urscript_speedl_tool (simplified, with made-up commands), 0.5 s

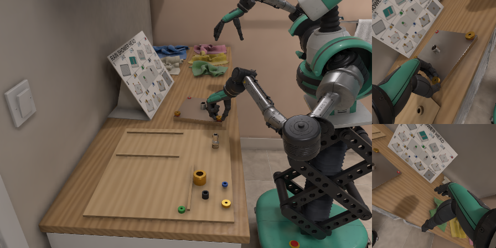R 191 385 1501, 0 100 0, -100 0 10, 96, tips 15 -12 123, 21 106 124, 4 106 125, -13 107 122, -28 104 102. L 115 589 1101, 1 100 -1, 77 -1 -63, 16, tips 17 -33 123, 23 -64 125, 5 -63 124, -9 -40 62, -21 -39 56. Base. Camera 625, -1 49 87, 100 3 0

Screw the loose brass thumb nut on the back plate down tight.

right: speedl(in_tool([0.000, 0.000, 0.000, 0.00, 0.00, 0.00]), a=5)
right: rq_move(0)
right: set_thumb([0.000, 0.000, 0.000])
right: set_index([0.000, 0.000, 0.000])
right: set_middle([0.000, 0.000, 0.000])
right: set_ring([0.000, 0.000, 0.000])
right: set_little([0.000, 0.000, 0.000])
left: speedl(in_tool([-0.002, -0.003, -0.001, 0.01, 0.00, 1.91]), a=5)
left: rq_move(249)
left: set_thumb([-0.002, 0.047, 0.021])
left: set_index([0.003, -0.027, 0.009])
left: set_middle([0.000, -0.020, 0.008])
left: set_ring([0.000, 0.000, 0.001])
left: set_little([0.002, -0.002, -0.003])
set_base([0.000, 0.000, 0.000])
